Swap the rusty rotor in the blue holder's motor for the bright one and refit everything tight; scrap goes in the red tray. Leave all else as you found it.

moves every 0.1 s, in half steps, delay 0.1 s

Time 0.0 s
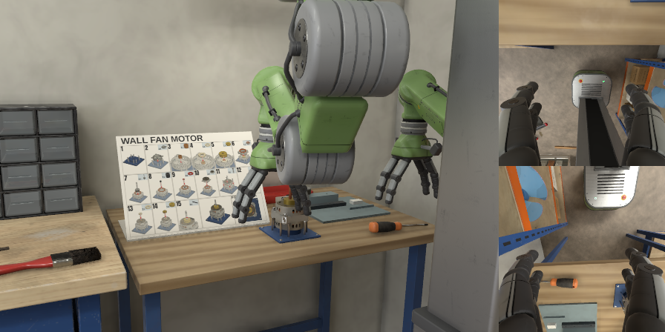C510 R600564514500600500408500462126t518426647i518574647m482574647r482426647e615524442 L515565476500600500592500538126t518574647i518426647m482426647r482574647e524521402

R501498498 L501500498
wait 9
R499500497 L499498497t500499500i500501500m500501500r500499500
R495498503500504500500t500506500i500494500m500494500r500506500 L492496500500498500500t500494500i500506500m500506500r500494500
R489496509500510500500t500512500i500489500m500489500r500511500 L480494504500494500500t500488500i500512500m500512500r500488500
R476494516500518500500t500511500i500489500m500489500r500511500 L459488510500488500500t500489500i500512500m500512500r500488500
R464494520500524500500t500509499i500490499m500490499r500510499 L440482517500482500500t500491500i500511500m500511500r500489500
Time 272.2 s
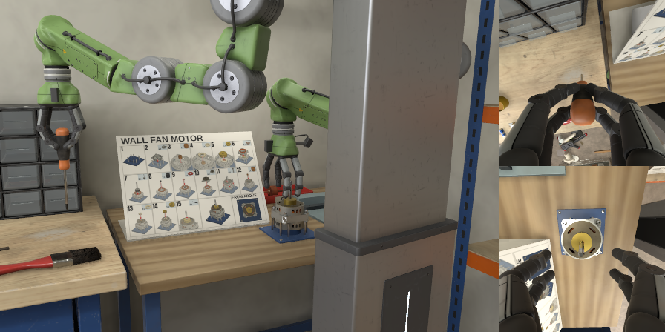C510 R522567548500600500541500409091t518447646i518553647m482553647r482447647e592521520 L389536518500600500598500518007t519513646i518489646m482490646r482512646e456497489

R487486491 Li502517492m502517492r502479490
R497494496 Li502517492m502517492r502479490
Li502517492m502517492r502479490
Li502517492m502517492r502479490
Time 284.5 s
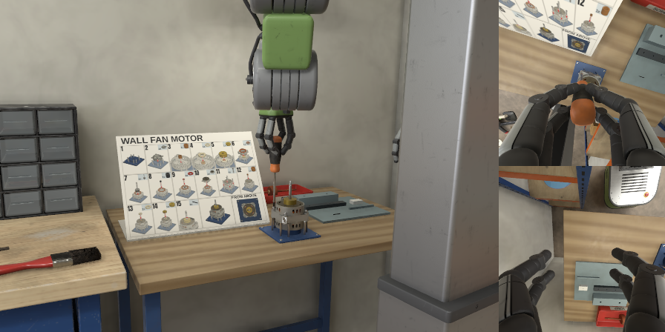C510 R625552575500600500413499451091t518447646i518553647m482553647r482447647e608509503 L520544556500600500589500546007t519512646i518489646m482490646r482512646e518489479

L498504495500612500500i502517492m502517492r502479490
L498504495500612500500i502517492m502517492r502479490
L500504496498598499500i502517492m502517492r502479490
L500504496500558500500i502517492m502517492r502479490
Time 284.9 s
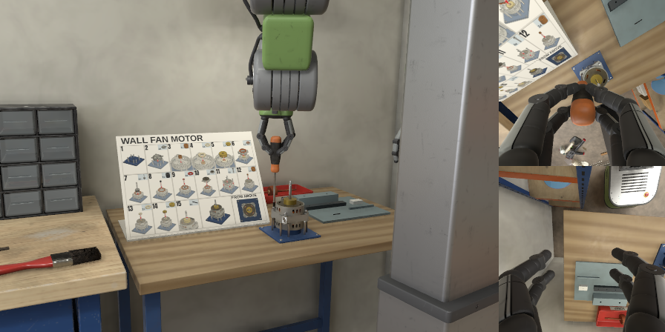C510 R625552575500600500413499451091t518447646i518553647m482553647r482447647e608509503 L521544556500600500594500467007t519512646i518489646m482490646r482512646e518485479

L500500496500522500500i502517492m502517492r502479490
L498490495i502517492m502517492r502479490
L498486495500484500500i502517492m502517492r502479490
L499488497500440500500i502517492m502517492r502479490
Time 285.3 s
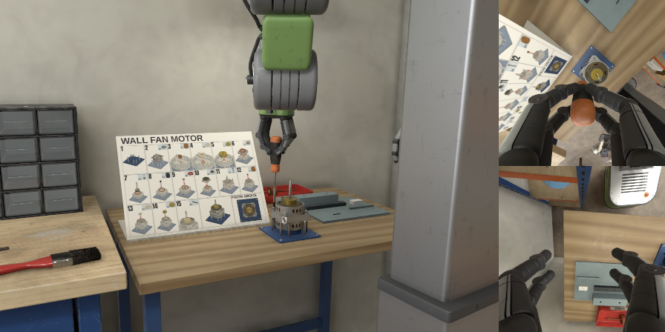C510 R625552575500600500413499451091t518447646i518553647m482553647r482447647e608509503 L520543556500600500588500452007t519513646i518489646m482490646r482512646e518485478

L499494497500404500500i502517492m502517492r502479490
L499496497500390500500i502517492m502517492r502479490
L498498495500388500500i502517492m502517492r502479490
L497498496500388500500i502517492m502517492r502479490
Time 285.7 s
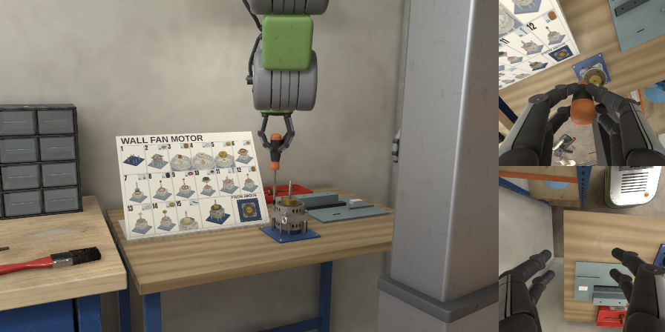C510 R625552575500600500413500451091t518447646i518553647m482553647r482447647e608509503 L520542556500600500598500519007t519513646i518489646m482490646r482512646e518489479

L499498497500390500500i502517492m502517492r502479490
L499498497500390500500i502517492m502517492r502479490
L500498496500388500500i502517492m502517492r502479490
L500498496500388500500i502517492m502517492r502479490
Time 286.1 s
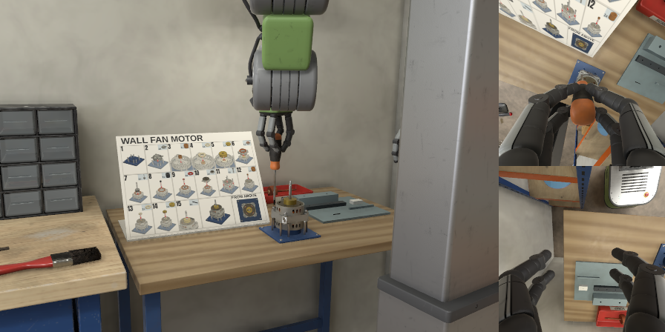C510 R625552575500600500413499451091t518447646i518553647m482553647r482447647e608509503 L520542556500600500553500585007t519513646i518489646m482490646r482512646e518493480

L498498495499388502500i502517492m502517492r502479490
L498498495499388502500i502517492m502517492r502479490
L499498497500388500500i502517492m502517492r502479490
L499498497500388500500i502517492m502517492r502479490
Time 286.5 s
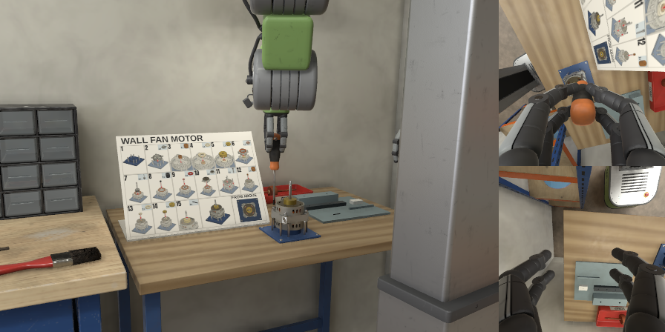C510 R625552575500600500413499451091t518447646i518553647m482553647r482447647e608509503 L520542556500600500473500596007t519513646i518489646m482490646r482512646e518498481

L499498497500388500500i502517492m502517492r502479490
L500498496500388500500i502517492m502517492r502479490
L500498496500388500500i502517492m502517492r502479490
L500498496500388500500i502517492m502517492r502479490
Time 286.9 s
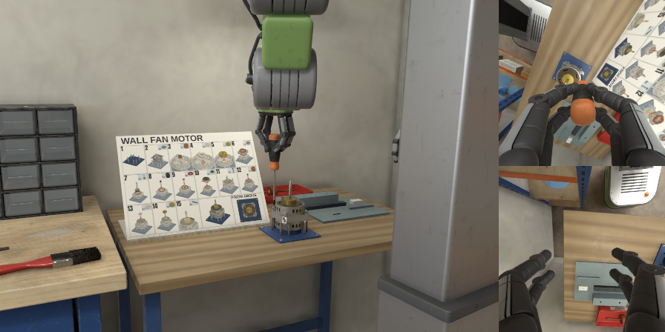C510 R625552575500600500413499451091t518447646i518553647m482553647r482447647e607509503 L520542556500600500410500545007t519513646i518489646m482490646r482512646e518502481

L500498496500390500500i502517492m502517492r502479490
L500498496500390500500i502517492m502517492r502479490e501502503
Re499508502 L500498496500388500500i502517492m502517492r502479490
L500498496500388500500i502517492m502517492r502479490e500500504
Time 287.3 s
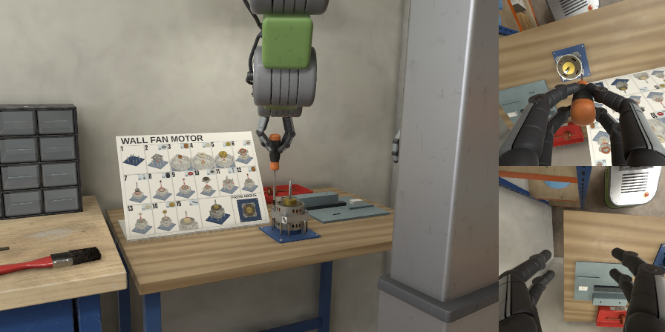C510 R625552575500600500413499451091t518447646i518553647m482553647r482447647e607509503 L520542556500600500406500465007t519513646i518489646m482490646r482512646e518503482

L499500497500394500500i502517492m502517492r502479490
L499500497500406500500i502517492m502517492r502479490e499502506
L500504496500428500500i502517492m502517492r502479490e499500502
L500510496500464500500i502517492m502517492r502479490
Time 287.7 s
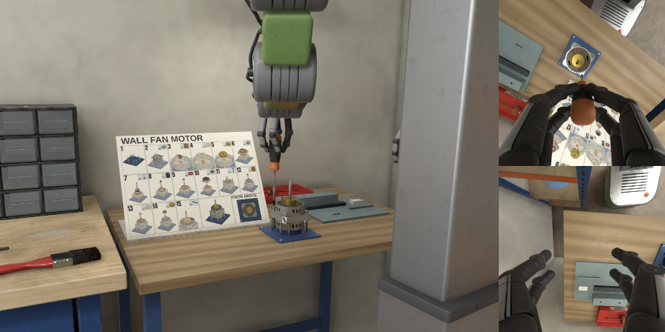C510 R625552575500600500413499451091t518447646i518553647m482553647r482447647e608509503 L521543556500600500454500411007t519513646i518489646m482490646r482512646e518504482

L498512495500502500500i502517492m502517492r502479490
L498506495500540500500i502517492m502517492r502479490
L498504495500552500500i502517492m502517492r502479490
L499504497500534500500i502517492m502517492r502479490
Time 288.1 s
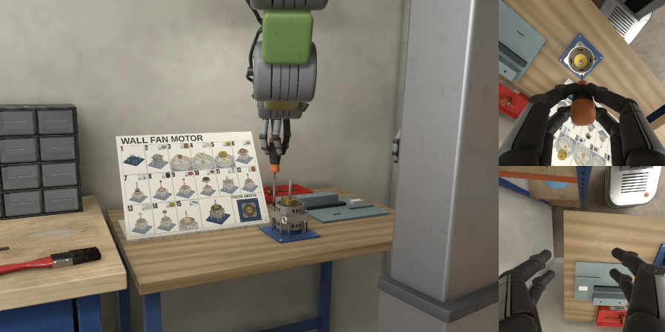C510 R625552575500600500413500451091t518447646i518553647m482553647r482447647e607509503 L520544556500600500447500415007t519513646i518489646m482490646r482512646e518504482

L499504497i502517492m502517492r502479490
L497504496500504500500i502517492m502517492r502479490
L498504495i502517492m502517492r502479490
Li502517492m502517492r502479490
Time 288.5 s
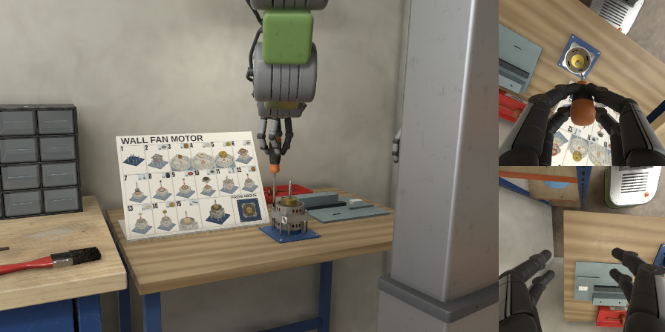C510 R625552575500600500413499451091t518447646i518553647m482553647r482447647e608509503 L520544556500600500439500421007t519512646i518489646m482490646r482512646e518504482

L498504495500518500500i502517492m502517492r502479490
L498504495500560500500i502517492m502517492r502479490
L497504496500596500500i502517492m502517492r502479490
L499504497500612500500t499490495i502517492m502517492r502479490
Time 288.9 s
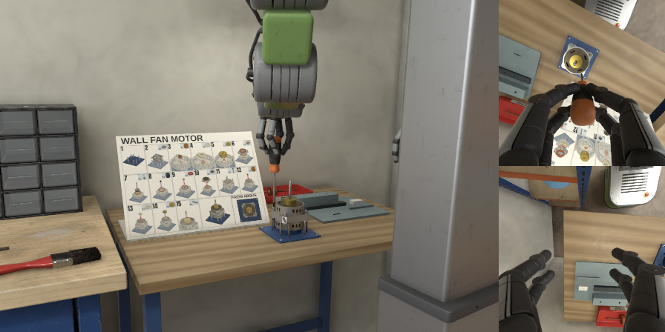C510 R625552575500600500413499451091t518447646i518553647m482553647r482447647e607509503 L520544556500600500420500441007t519512646i518489646m482490646r482512646e518503481

L497504496500614500500i502517492m502517492r502479490
L498504495500614500500i502517492m502517492r502479490
L498504495500614500500t499490496i502517492m502517492r502479490
L500504496500614500500i502517492m502517492r502479490
